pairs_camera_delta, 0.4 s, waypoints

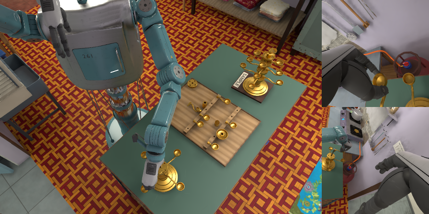R -299 -213 738, 6 54 84, 15 83 -54, 96, tips 15 -12 123, 21 106 124, 4 106 125. L -35 286 881, 7 54 84, 20 -83 52, 18, tips 15 -22 124, 16 -64 126, 6 -45 63. Base. Camera 1939, -7 -54 -84

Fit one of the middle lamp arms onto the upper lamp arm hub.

R: position x=+0 y=+0 z=+0 | L: position x=-21 y=-3 z=+25 rotation rx=+0.1 ry=-0.3 rz=+0.0 grip=-15 thumb thumb_x=+2 thumb_y=-19 thumb_z=-4 index index_x=+2 index_y=+19 index_z=-6 middle middle_x=+0 middle_y=+0 middle_z=+0 | base forward=+0 left=+0 turn_left=+0.0
